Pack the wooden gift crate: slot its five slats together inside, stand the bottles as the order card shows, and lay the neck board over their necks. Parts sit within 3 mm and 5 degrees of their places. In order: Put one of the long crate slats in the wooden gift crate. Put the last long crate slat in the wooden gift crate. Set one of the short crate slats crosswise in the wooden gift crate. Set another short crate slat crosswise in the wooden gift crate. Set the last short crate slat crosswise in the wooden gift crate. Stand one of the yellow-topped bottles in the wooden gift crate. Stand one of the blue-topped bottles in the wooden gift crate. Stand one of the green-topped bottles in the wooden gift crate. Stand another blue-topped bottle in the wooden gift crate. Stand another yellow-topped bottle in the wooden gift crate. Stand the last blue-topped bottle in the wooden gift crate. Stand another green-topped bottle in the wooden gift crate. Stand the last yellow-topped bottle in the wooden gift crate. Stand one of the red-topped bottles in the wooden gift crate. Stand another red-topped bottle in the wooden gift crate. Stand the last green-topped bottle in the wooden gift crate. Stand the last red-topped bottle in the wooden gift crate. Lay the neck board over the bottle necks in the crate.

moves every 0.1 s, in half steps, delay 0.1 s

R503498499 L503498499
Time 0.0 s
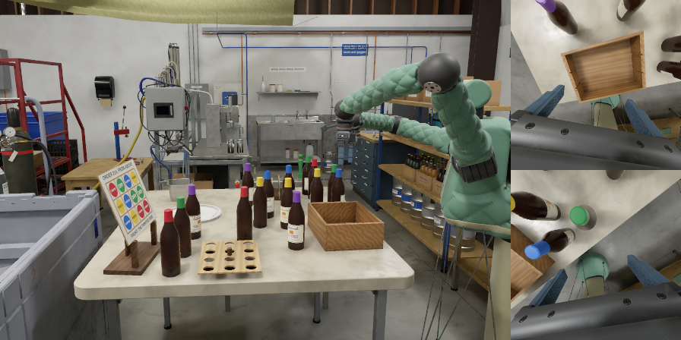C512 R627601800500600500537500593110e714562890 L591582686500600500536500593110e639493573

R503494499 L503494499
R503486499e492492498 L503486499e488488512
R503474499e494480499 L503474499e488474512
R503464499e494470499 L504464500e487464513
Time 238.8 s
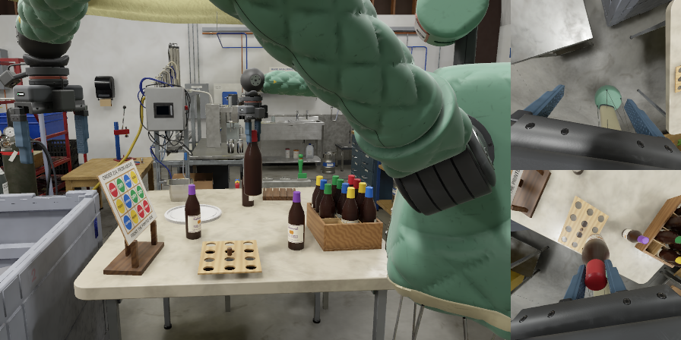C512 R505553637500600500571500571033e634511655 L409534446500600500544500590110e485456345

R623490545500508500500e605538496
R624492546500508500500e606536490
R623492545499508502500
R620492546499508502500
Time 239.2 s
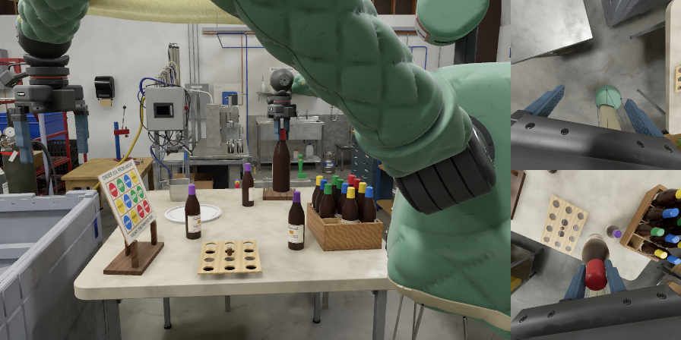C512 R535553649500600501575500566033e660520653 L409534446500600500544500590110e485456345

R620494546500508500500
R620498546500508500500
R615518543499508502500
R609540541500508500500
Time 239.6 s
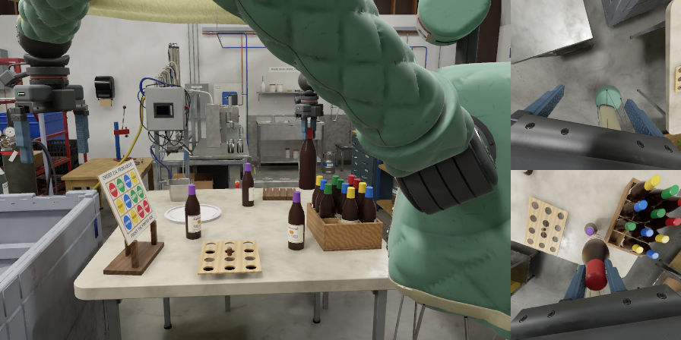C512 R560555660499600501579500561033e683531645 L409534446500600500544500590110e485456345

R593570533500506500500e572544462
R573586525500504500500e558536469
R548570515e535520479
R530546508498502499500e519508489
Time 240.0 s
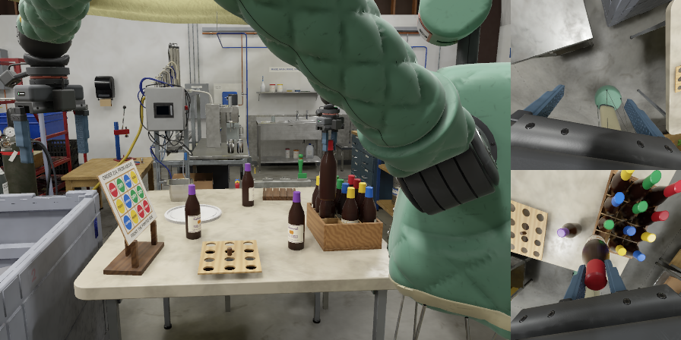C512 R576571666499600501581500559033e699539637 L409534446500600500544500590110e485457346

R511516501e500500500
Re494502504
R502490496
hold
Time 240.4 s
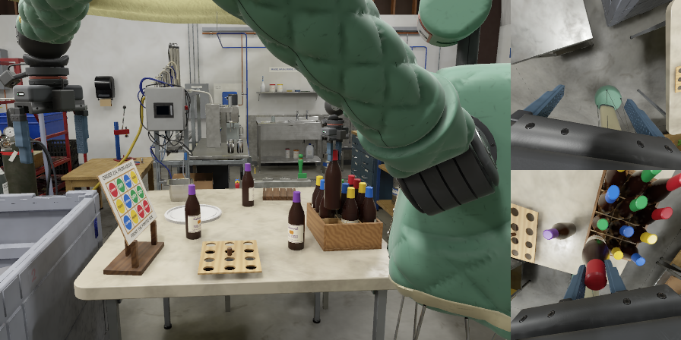C512 R578576667500600500582500558033e700541636 L408534446500600500544500590110e484456346

R504496496
R504514493502500501500
R504534493504500502500
R502546492
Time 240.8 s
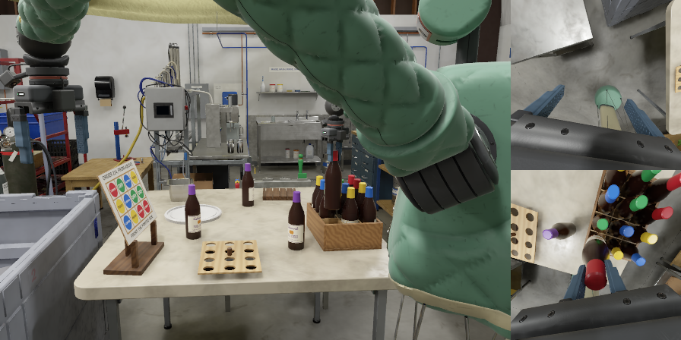C512 R579580667499600501582500558033e702541635 L409534446500600500544500590110e484456346

R501546494
R502540496
R502534496
R502540496
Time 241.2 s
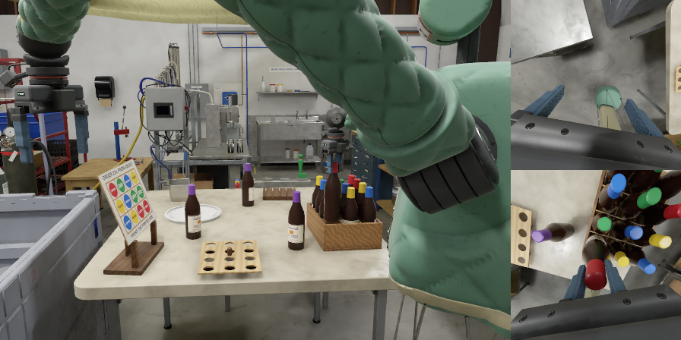C512 R578591667499600502582500558033e702541635 L409534446500600500544500590110e484456346

R502554496e487496509
R502568496e484500510
R502572496
R502556496
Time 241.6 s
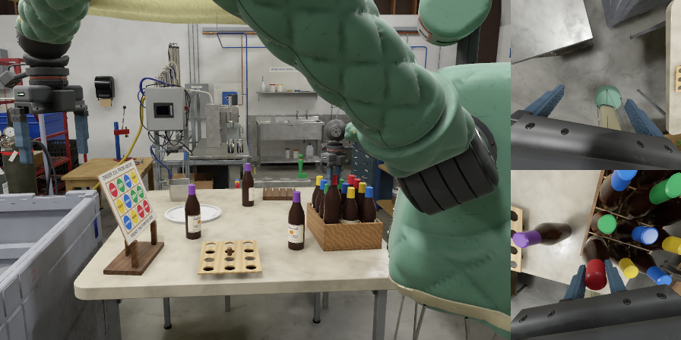C512 R578608667499600501582500558033e702541635 L409534446500600500544500590110e484456346

R502540496
R502522496
R502510496
R503502495
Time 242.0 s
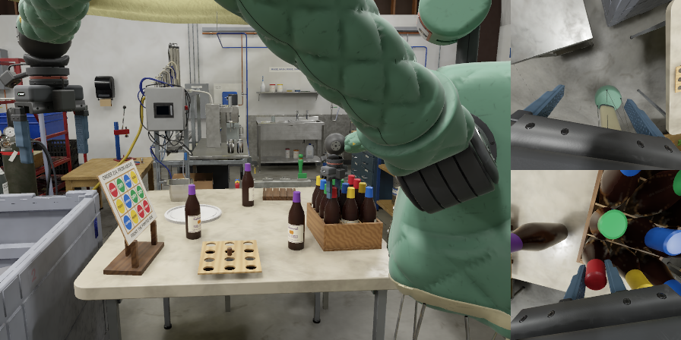C512 R578616667499600502581500558033e701540636 L409534446500600500544500590110e484456346

hold
hold
hold
R501492498500500500500
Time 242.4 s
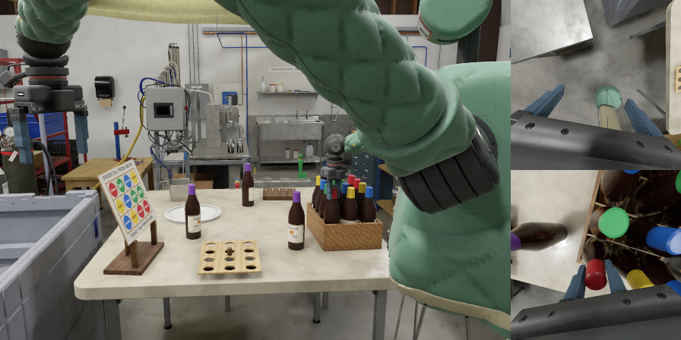C512 R578616667499600502581500558033e701540636 L409534446500600500544500590110e484456346

hold
hold
hold
R502490496
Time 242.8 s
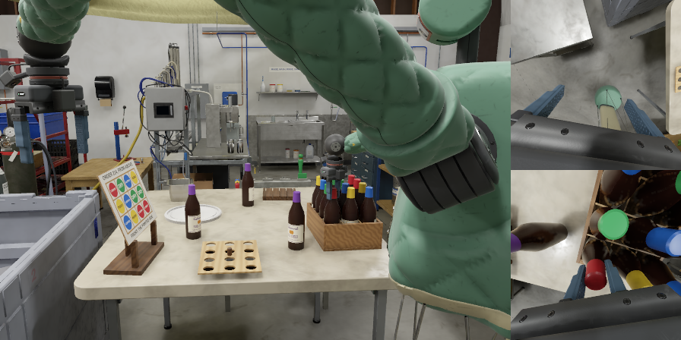C512 R578616667499600502581500558033e701540636 L409534446500600500544500590110e484456346

hold
R500490496
hold
hold
hold
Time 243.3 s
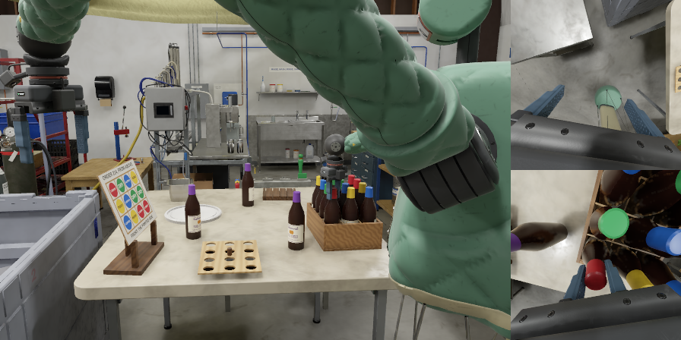C512 R578616667499600502581500558033e701540636 L409534446500600500544500590110e484456346

R502496496500500500515
hold
hold
hold
hold
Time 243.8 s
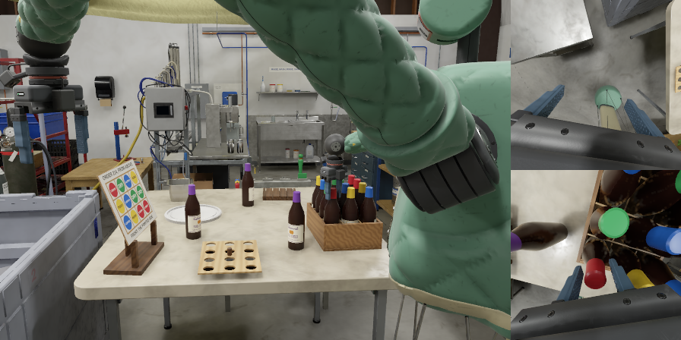C512 R578616666499600502581500558048e701540636 L409534446500600500544500590110e484456346

R501488498
R501472498
R502440496
R502408496500500500487
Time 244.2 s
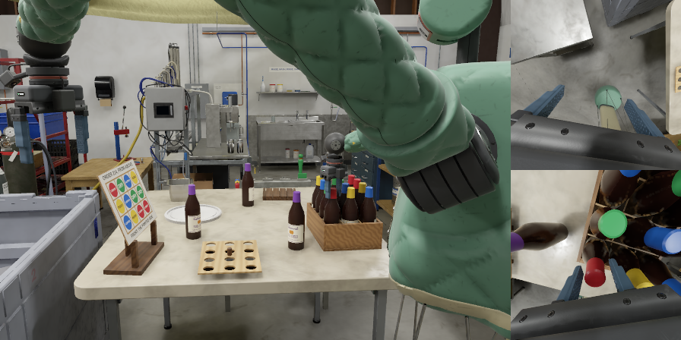C512 R578610667499600502581500558048e702540635 L409534446500600500544500590110e484456346

R493406492500502500500e487496509
R478422487500504500500e471494519
R450452480500508500500e446486533
R419478469498512499500
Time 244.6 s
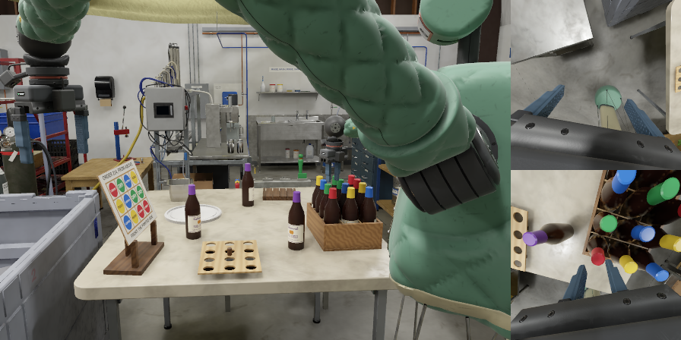C512 R575594665498600502583500556035e698539638 L409534446500600500544500590110e484456346

R398494463498514499500
R387498457500516500500
R383498453500518500500
R385502452500518500500
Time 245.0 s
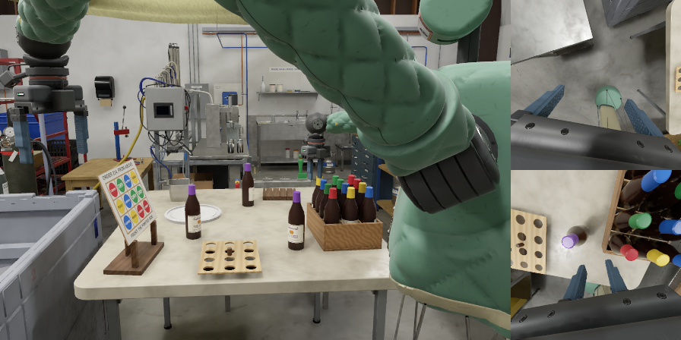C512 R548594656500600501590500544035e675530649 L408535446500600500544500590110e484456346

R389510454499518502500
R389522454499518502500
R392534457500518500500e364472526
R390544457500516500500e354476519
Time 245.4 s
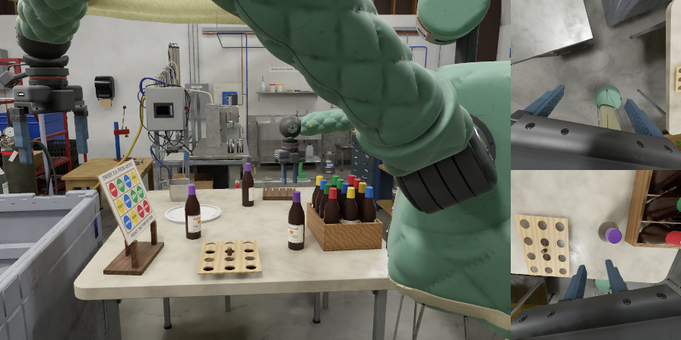C512 R527598648500600501594500533035e649524655 L409534446500600500544500590110e485455346

R391550459499516502500e358486512
R397554460501516503500e366498505
R395554459501516503500e358504499
R395552459500516500500e359512492
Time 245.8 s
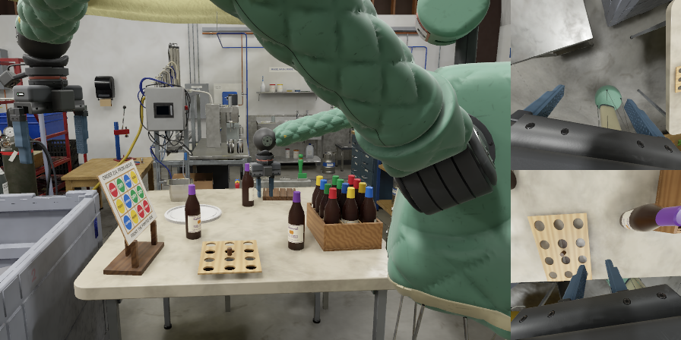C512 R503610639500600501598500521035e621522656 L408534446500600500544500590110e485456346

R398544458499516502500e362514485
R401540460501516503500e369516480
R423526471501512503500e396512480
R449514481500508500500e426514483
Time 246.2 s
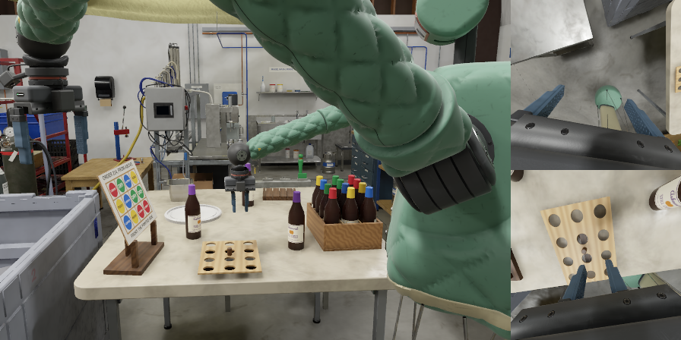C512 R480621631500600500600500509035e598524653 L408534446500600500544500590110e485455345

R476506490e456514489
Re472506493
hold
hold
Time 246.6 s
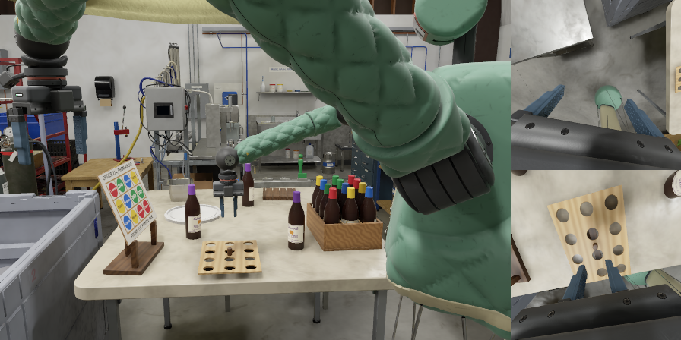C512 R475622629501600500600499507035e594524652 L408534445500600500544500590110e485455345

hold
hold
R500522500
R501548498
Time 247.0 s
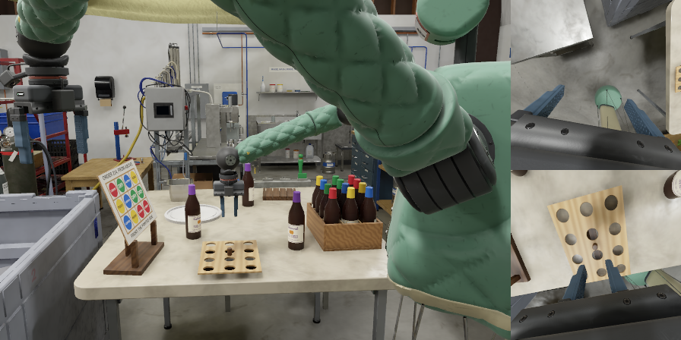C512 R475623629500600500600500507035e593525652 L408534446500600500544500590110e485455345

R503572499
R503588499
R503594499e462546488
R503592499501500503500e458546486
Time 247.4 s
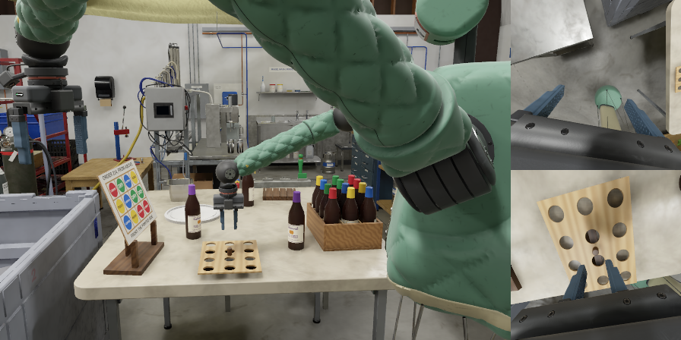C512 R475640629501600500600499507035e589534651 L408534446500600500544500590110e485455345

R500574500
R503560499
R503542499
R503530499
